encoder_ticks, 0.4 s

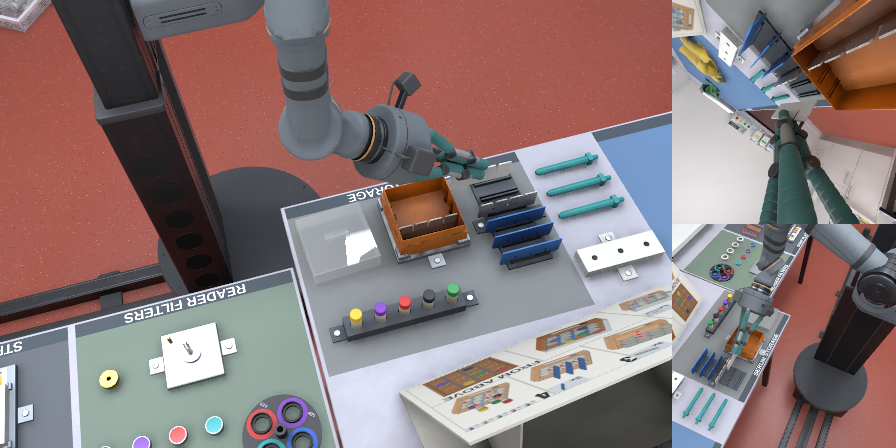R joints 21 78 63 113 -85 -63 112, 394 -375 106, 80 0 -60, -60 0 -80, 2. Torso joints 776. Camera 88 -939 924, 8 54 -84, 97 -24 -6
2286,2935,2766,3331,1082,1328,3324,2,776

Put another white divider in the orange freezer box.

2407,2952,2773,3317,942,1312,3337,0,774
